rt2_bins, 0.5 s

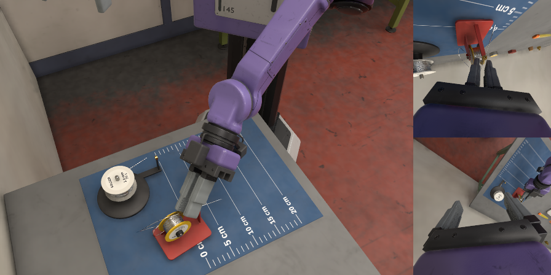R 553 -197 355, 0 0 -100, 0 100 0, 94. L 718 46 85, 82 -14 -55, 40 83 39, 14. Camera 983 177 675, -57 -20 -79, -33 94 -1

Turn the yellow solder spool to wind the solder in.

0 128 128 128 128 128 128 0 124 132 139 118 151 118 217
